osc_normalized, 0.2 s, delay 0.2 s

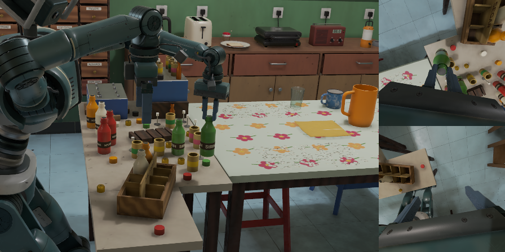R 306 -371 428, 0 0 -100, 0 -100 0, 110. L 592 105 236, -1 0 -100, -88 48 1, 23. Base. Camera 157 -1558 838, 20 91 -35, 98 -20 5

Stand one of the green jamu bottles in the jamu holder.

[0.000, 0.000, 0.000, 0.000, 0.000, 0.000, -1.00, -0.235, -0.123, 0.111, 0.000, 0.000, 0.000, 1.00, 0.000, 0.000, 0.000]
